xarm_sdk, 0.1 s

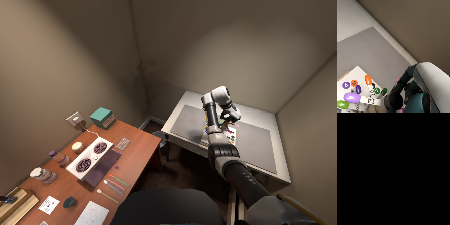R 533 -389 969, 1 -1 -100, -28 -96 0, 16, tips 17 25 107, 17 67 108, 7 45 63, -10 42 56, -22 42 51. Base. Camera 77 -5 1516, 70 -1 -72, -2 -100 0
arm.set_servo_cartesian([532.9, -388.9, 968.6, 179.8, -0.4, -16.1])
arm.set_gripper_position(139)
arm.move_thumb(16.7, 25.3, 107.2)
arm.move_index(17.4, 67.2, 107.8)
arm.move_middle(6.6, 44.7, 63.0)
arm.move_ring(-9.8, 41.5, 56.2)
arm.move_little(-21.7, 41.6, 51.0)
base.move(0.0, 0.0, 0.0)

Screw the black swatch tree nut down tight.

arm.set_servo_cartesian([532.8, -387.9, 968.6, 180.2, 0.3, -14.6])
arm.set_gripper_position(149)
arm.move_thumb(16.7, 25.3, 106.2)
arm.move_index(17.0, 67.7, 107.7)
arm.move_middle(6.6, 44.7, 64.0)
arm.move_ring(-9.8, 41.5, 57.2)
arm.move_little(-21.0, 40.8, 51.6)
